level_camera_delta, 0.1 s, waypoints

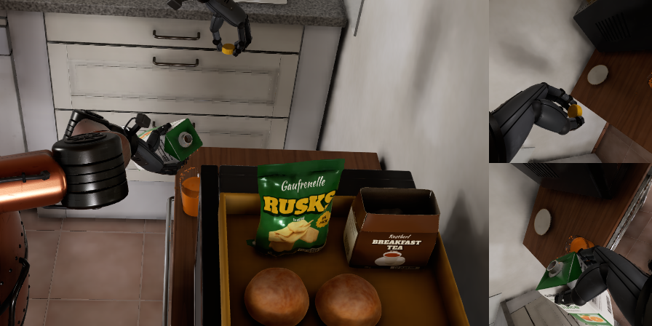R -49 968 1084, 58 12 81, 38 83 -39, 58, tips 3 5 103, 18 74 105, 4 77 106, -10 80 102. L 42 839 1240, 1 100 -1, -97 1 26, 20, tips 12 -24 104, 17 -57 105, 3 -56 105, -11 -52 102. Camera 2019, 6 68 73, 100 -9 0

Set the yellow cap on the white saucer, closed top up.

R498489512483500480485t512542490i499474497m500479497r499495500 L501500500500500500486t501487496i500509498m501505498r500500500
